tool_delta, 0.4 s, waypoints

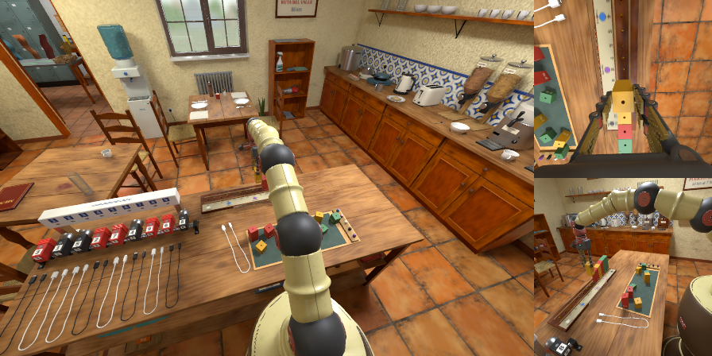R -57 737 854, 0 100 -1, -27 1 96, 39. Base. Camera 947, 0 69 73, 100 0 0

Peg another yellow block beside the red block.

R501501560500500500491 B500500500
